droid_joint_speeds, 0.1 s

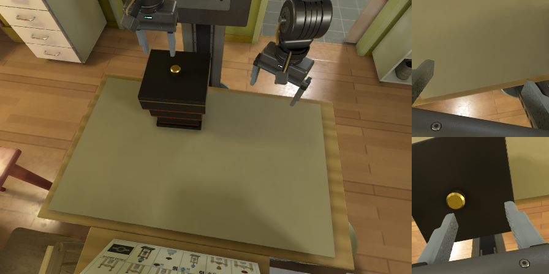R joints 135 12 -104 113 -68 39 13, 418 -73 274, 1 0 -100, -1 -100 0, 60. L joints 132 31 -118 114 -71 30 -41, 477 238 214, 0 0 -100, -50 -86 0, 110. Torso joints 640. Base. Camera 884 85 696, -46 -3 -89, -8 100 1

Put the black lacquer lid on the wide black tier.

[0.17, 0.54, -0.09, 0.43, -0.06, 0.03, -0.15, 0.09, 0.00, 0.01, 0.00, 0.00, 0.00, 0.00, 0.00, 0.00, -0.001, 0.000, 0.000, 0.00]
